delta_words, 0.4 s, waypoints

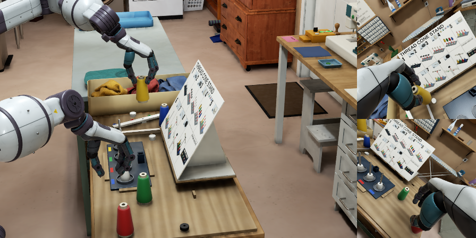R -212 786 1403, 0 100 0, 93 0 36, 35, tips 21 30 153, 34 85 155, 9 86 155. L -151 705 1932, 2 100 0, -99 2 -11, 27, tips 22 -34 153, 34 -80 154, 9 -82 154. Base. Camera 971, -1 41 91, 100 2 0

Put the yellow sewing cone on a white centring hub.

R right 0 cw 1 close 1t500500500i500500500 L left 68 down 4 near 66 tipleft 1 close 15t501483496i499508498m500508497 B500500500
